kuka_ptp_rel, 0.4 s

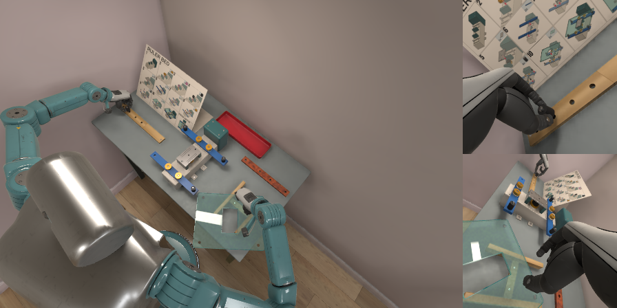R joints 18 65 -9 127 84 -72 -19, 384 -268 172, 0 0 -100, 54 84 0, 25, tips 15 19 124, 15 75 126, 6 43 74. L joints 70 64 -84 71 89 -32 -7, 565 458 51, 0 0 -100, -98 20 0, 6, tips 15 -31 124, 16 -59 125, 7 -44 70. Torso joints 318. Base. Camera 109 -297 1120, 42 16 -90, 48 -87 7

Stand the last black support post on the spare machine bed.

R: PTP_REL {A1 0.05, A2 -0.04, A3 -0.05, A4 -0.03, A5 -0.02, A6 -0.03, A7 -0.01}
R: GRIP(25.5)
L: PTP_REL {A1 1.88, A2 5.91, A3 -0.96, A4 22.01, A5 -21.59, A6 -4.65, A7 27.49}
L: GRIP(0.0)
L: SET_middle({middle_x 0.1, middle_y -0.2, middle_z -3.4})
